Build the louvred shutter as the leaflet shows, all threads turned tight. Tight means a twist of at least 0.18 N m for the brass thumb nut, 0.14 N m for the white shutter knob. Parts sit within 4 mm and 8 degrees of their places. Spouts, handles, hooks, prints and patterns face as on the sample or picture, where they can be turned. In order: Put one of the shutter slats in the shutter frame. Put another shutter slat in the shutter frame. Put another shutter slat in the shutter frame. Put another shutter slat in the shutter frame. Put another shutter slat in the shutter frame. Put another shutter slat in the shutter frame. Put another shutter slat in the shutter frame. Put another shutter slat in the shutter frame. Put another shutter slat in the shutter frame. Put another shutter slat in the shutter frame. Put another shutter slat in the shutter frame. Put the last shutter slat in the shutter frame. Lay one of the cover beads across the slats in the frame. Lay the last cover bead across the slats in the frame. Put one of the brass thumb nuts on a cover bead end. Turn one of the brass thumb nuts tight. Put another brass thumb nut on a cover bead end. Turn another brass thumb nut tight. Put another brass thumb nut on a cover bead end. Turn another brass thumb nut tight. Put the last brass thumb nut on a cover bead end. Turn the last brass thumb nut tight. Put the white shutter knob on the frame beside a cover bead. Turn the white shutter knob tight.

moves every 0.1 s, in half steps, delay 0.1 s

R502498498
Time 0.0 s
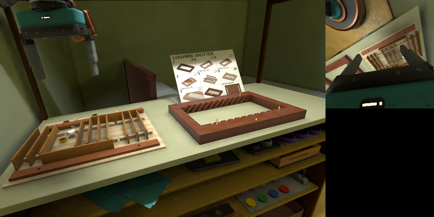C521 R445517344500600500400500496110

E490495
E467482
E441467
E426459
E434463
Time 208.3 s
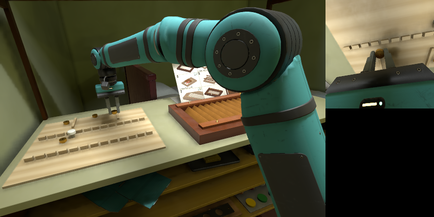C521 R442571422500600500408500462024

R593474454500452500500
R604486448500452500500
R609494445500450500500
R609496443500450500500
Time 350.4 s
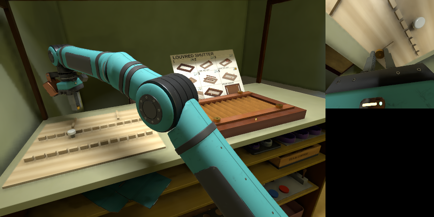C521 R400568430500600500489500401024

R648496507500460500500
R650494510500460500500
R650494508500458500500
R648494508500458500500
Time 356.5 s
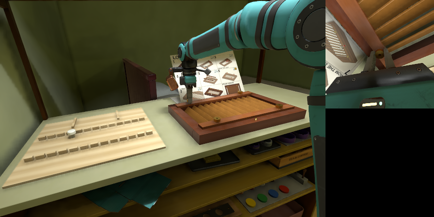C521 R528574447500600500491500400024

R499500496500640500500
R499500496500642500500
R499500496500640500500
R500500497500640500500
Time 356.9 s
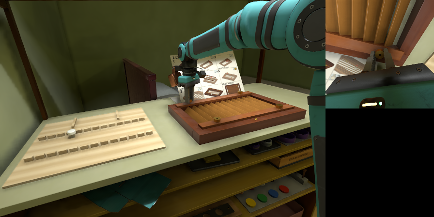C521 R528574447500600500424500435024

R499500497500640500500
R499500497500642500500
R498500498500642500500
R498500498500642500500
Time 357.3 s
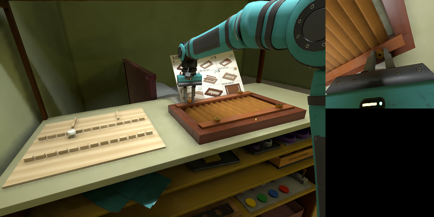C521 R528574447500600500400500507024

R500500498500640500500
R499500498500640500500
R499500498500640500500
R499500499500640500500
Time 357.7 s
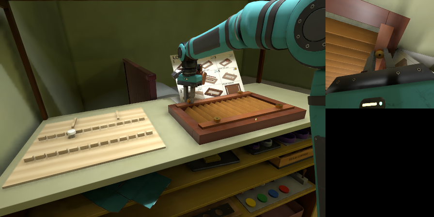C521 R528574447500600500434500575024

R498500499500640500500
R499500497500640500500
R499500498500642500500
R500500498500642500500
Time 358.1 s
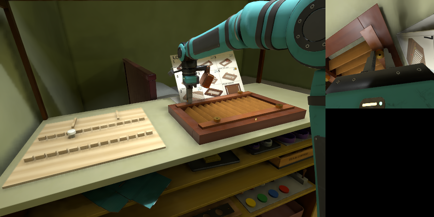C521 R528574447500600500505500600024

R500500498500642500500
R499500498499626503500
R499500498498552501500
R499500498498466501511
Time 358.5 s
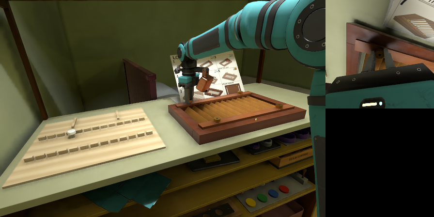C521 R528574447500600500571500570024

R500500497500396500500
R500500497500364500500
R502496499500356500500
R501496497500354500500
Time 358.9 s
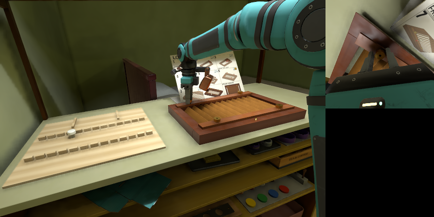C521 R527574447500600500530500595035

R502496500500354500500
R502496498500352500500
R502496498500352500500
R501498498500352500500
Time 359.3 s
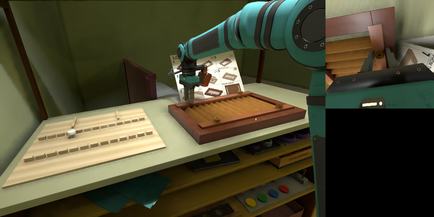C521 R527574447500600500452500588035

R501498498502354501500
R503498497501354501500
R502496496501354502500
R503496497500352500500
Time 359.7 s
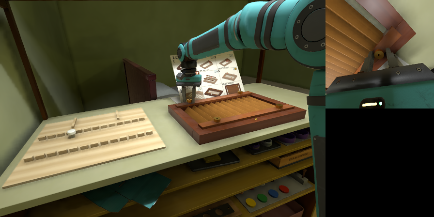C521 R527574447500600500403500526035

R502496498500352500500
R502498498500354500500
R500498498500354500500
R501498498500354500500
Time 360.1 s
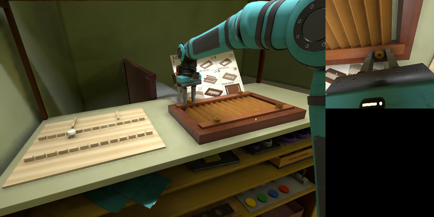C521 R528574447500600500415500448035

R501496498500352500500
R501496499500352500500
R502496499500354500500
R502498499500354500500
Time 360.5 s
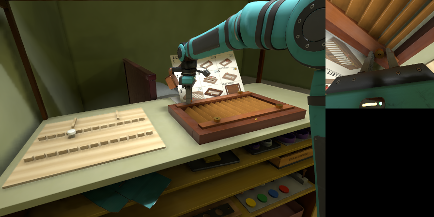C521 R527574447500600500479500402035

R502498498500354500500
R502498498500352500500
R502496499500354500500
R501496498498354499500
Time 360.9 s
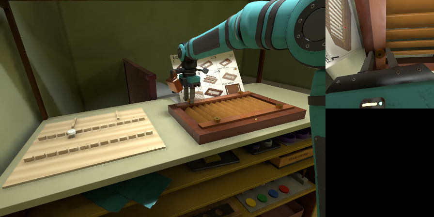C521 R528574447500600501556501417035

R501496498498354499500
R500498497500360500500
R501498497500398500500
R501498498500442500500
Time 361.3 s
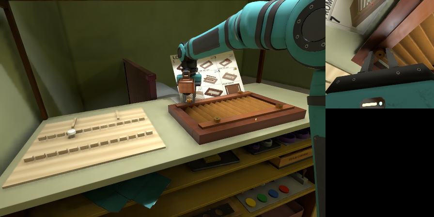C521 R527574447500600500598500481035

hold
hold
hold
hold
R502496498500544500486
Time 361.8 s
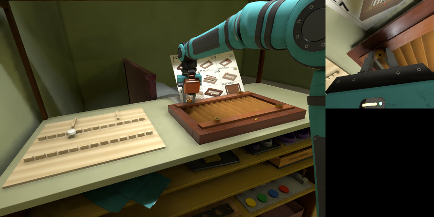C521 R528574447500600500600500498035

R502496498500590500500
R502498498500628500500
R502498498500642500500
R501498497500646500500
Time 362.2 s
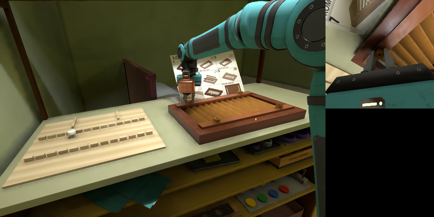C521 R528574447500600500593500463024

R502498499501648502496
R501498499501648501500
R501498498502646501500
R501498498500646500500
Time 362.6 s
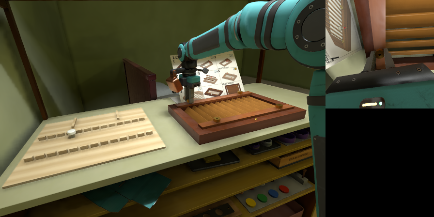C521 R528574447500600500537500407024

R500498498500646500500
R502498498500648500500
R502498498500648500500
R501498497500648500500
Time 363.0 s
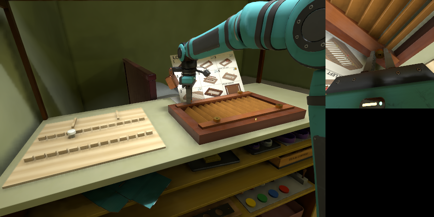C521 R528574447500600500459500409024

R500498497500646500500
R501498499500646500500
R502498497500646500500
R501498496500648500500
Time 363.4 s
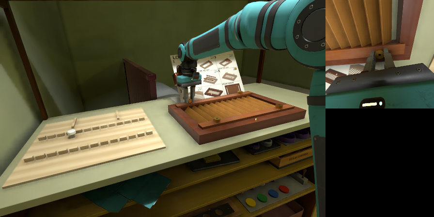C521 R528574447500600500406500467024

R501498496500648500500
R502498498500648500500
R501498498500646500500
R501498497500646500500
